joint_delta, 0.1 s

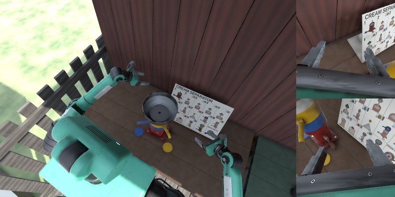R joints -6 51 3 123 -96 59 -34, 495 -288 291, 47 67 -57, 82 -57 -1, 80. L joints 30 36 -21 115 -130 69 1, 648 198 357, 65 -48 -59, -59 -80 0, 80. Torso joints 725. Base. Camera 66 -189 1227, 45 28 -85, 51 -86 -2

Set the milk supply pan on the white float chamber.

L488507509489495479493502 B500500500
